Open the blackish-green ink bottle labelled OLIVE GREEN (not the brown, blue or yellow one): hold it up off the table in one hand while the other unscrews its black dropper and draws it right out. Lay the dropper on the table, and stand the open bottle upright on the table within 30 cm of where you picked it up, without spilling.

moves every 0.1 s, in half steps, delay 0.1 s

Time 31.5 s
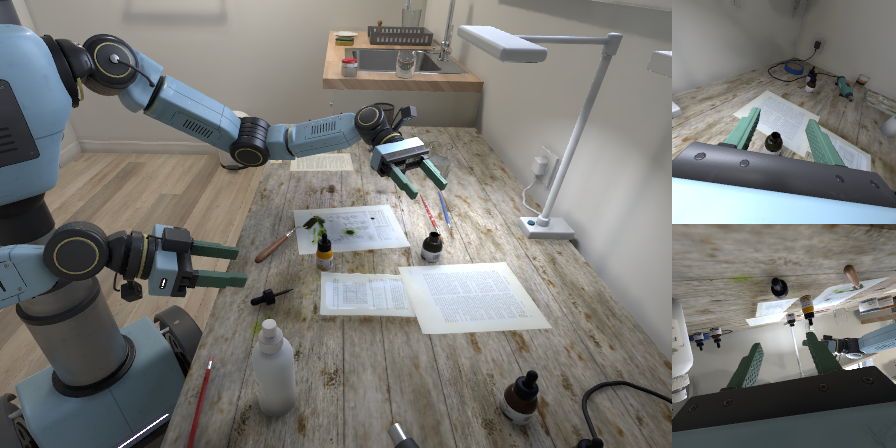C534 R465603367584541534462500592061e353582311 L548594413547531417413500451064e451592471

hold
hold
hold
hold
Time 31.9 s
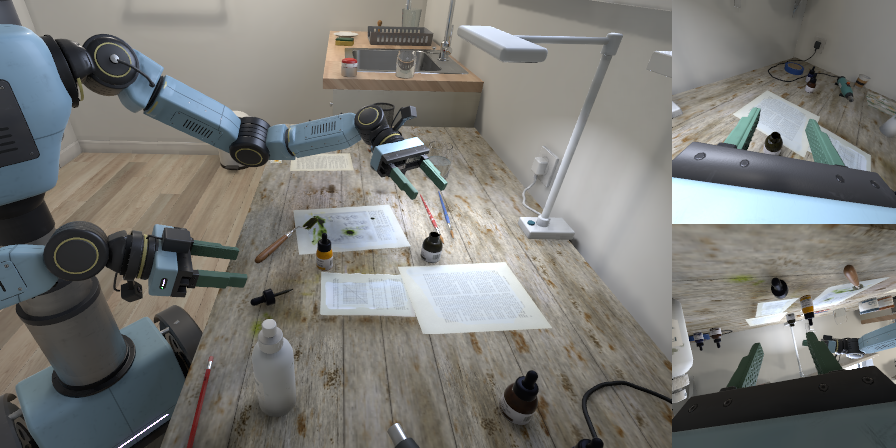C534 R465603367584541535462500592061e353582311 L548594413547531417413500451064e451592471

hold
hold
hold
hold
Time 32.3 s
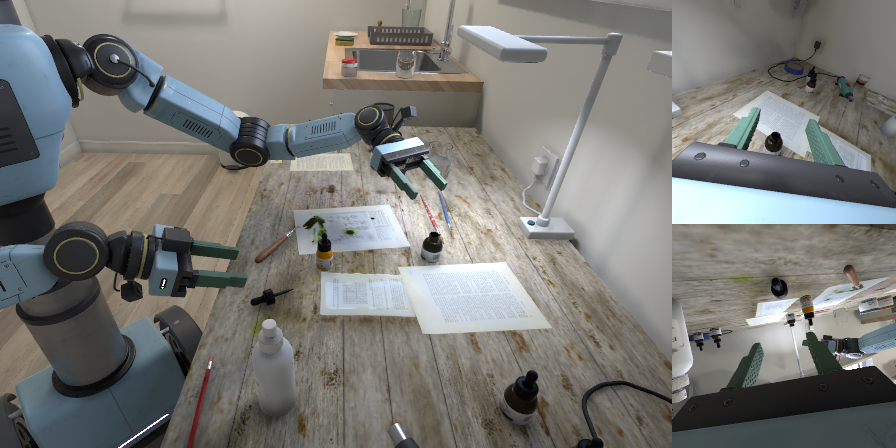C534 R465603367584541535462500592061e353582311 L548594413547531417413500451064e451592471

hold
hold
hold
hold
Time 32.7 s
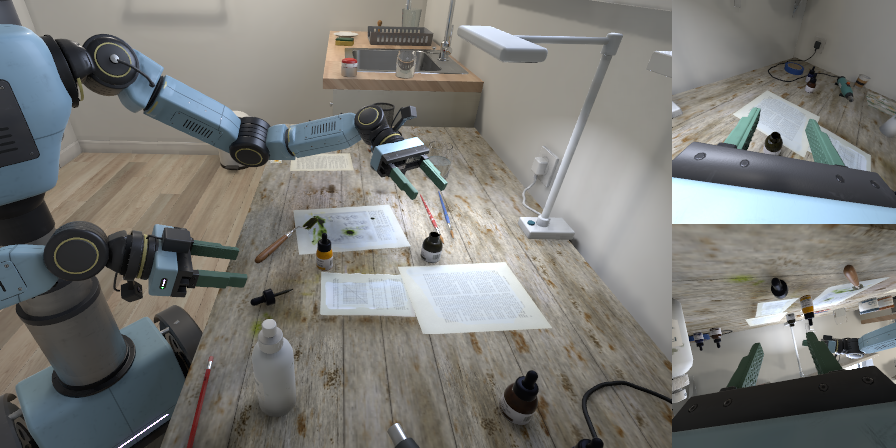C534 R465603367584541535462500592061e353582311 L548594413547531417413500451064e451592471

done
